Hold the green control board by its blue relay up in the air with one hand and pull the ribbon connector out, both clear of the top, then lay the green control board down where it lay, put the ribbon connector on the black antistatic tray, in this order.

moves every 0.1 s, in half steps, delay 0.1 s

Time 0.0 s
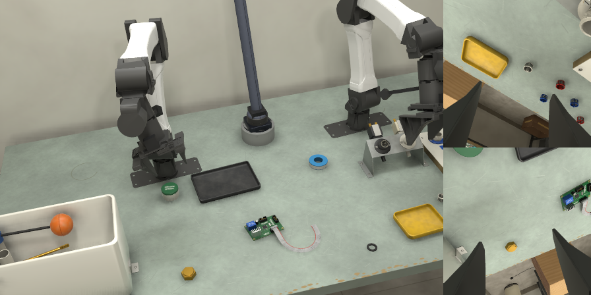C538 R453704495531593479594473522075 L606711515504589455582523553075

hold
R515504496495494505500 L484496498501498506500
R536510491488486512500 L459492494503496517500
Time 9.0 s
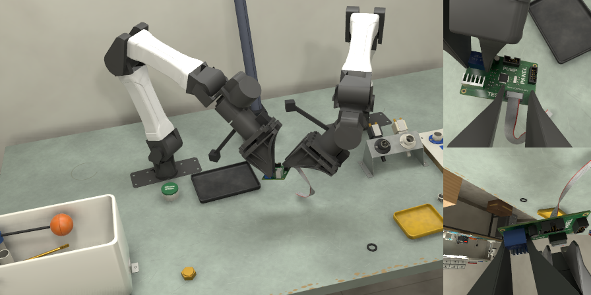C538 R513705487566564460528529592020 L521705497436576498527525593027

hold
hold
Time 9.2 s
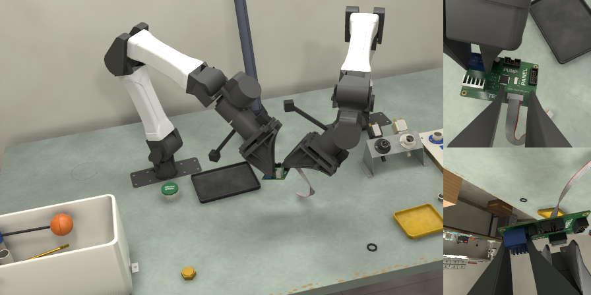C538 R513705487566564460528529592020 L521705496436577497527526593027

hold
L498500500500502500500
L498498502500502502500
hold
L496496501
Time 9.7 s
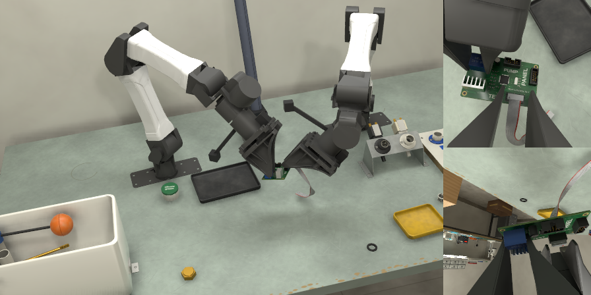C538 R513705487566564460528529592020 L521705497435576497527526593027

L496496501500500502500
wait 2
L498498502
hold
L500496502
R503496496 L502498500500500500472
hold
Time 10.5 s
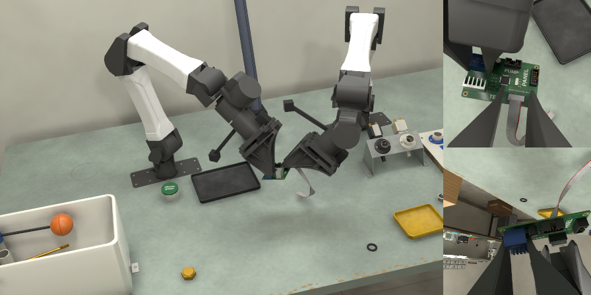C538 R513705486566564460528529592020 L521705496436576497527526593027

hold
L500496500
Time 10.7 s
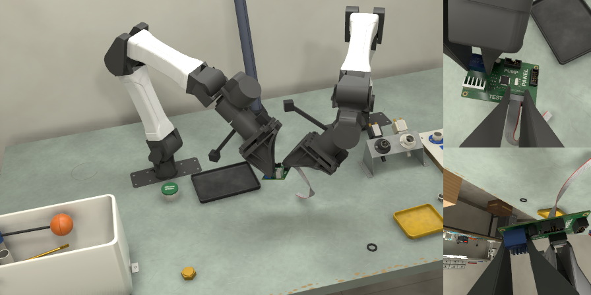C538 R513705486566564460528529592020 L521705496436576497527526593016

hold
hold
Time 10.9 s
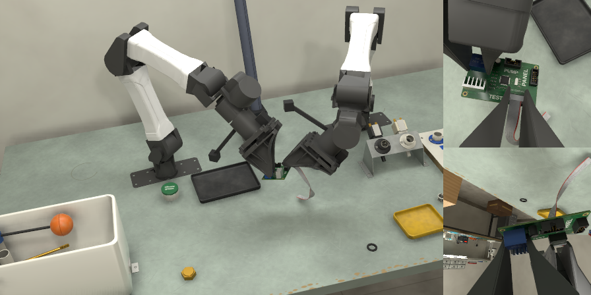C538 R513705486566564460528529592020 L521705496436576497527526593016

hold
R482518501502502510500 L496480501497502508500
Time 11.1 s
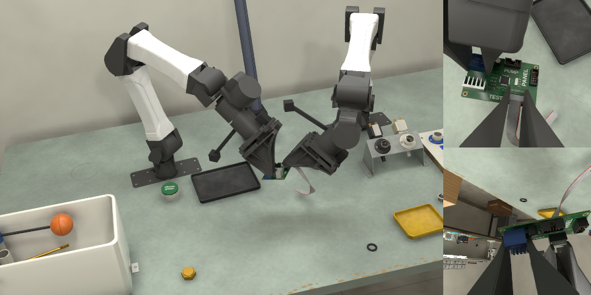C538 R513705486566564460528529592020 L521705496436576497527526593016

R461542506505504523500 L491462505496504514500
R440564509509504534500 L487444508495506519500
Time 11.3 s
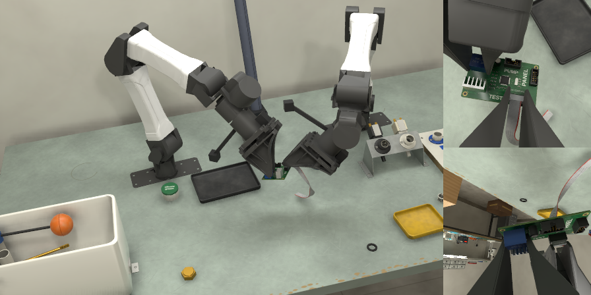C538 R512705486565564460528529591020 L521705496435576497527526593016

R419584512513508545500 L480426513494508525500
R403602515516508555500 L475410516493508531500
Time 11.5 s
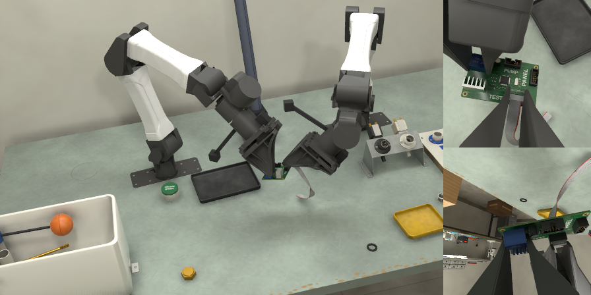C538 R512705486565564460528529591020 L521705497435576497527526593016

R388614519518510564500 L473398518491510535500
R377624523519512570500 L473388520490510539500
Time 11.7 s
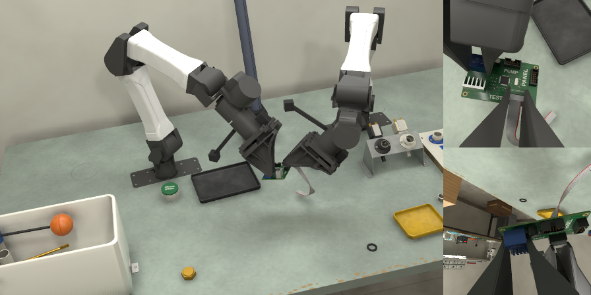C538 R512706486565565460527530592020 L521705497435576498527526593016

R366630526523512574500 L470380522490512541500
R356636528524512579500 L468372525487512543500
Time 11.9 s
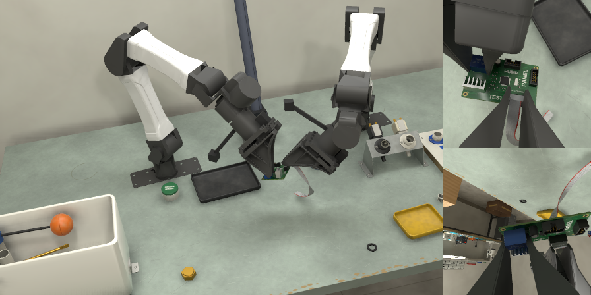C538 R511706486564566460527529592020 L521704497434575498527526593016

R349640533524512583500 L470368524487512543500
R392590534519508558500 L484408514
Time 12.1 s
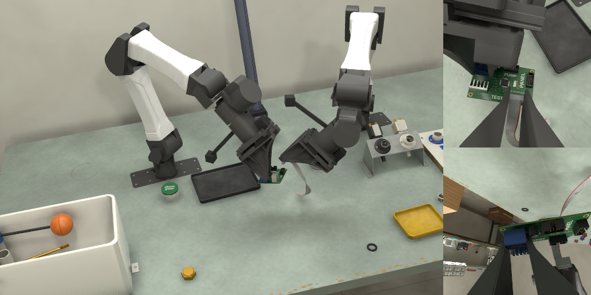C538 R501718488548579462525529592020 L518696499426567499527531591016

hold
R491496495497500506500
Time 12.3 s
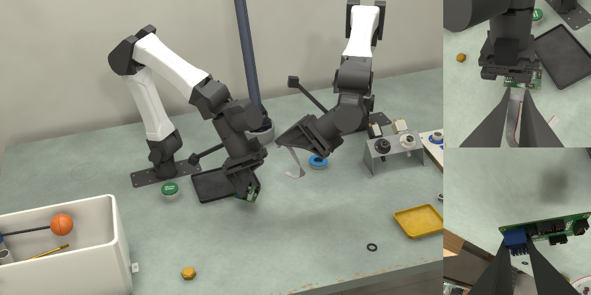C538 R492725492534588467522527594020 L517689500422562498526536590016

hold
hold
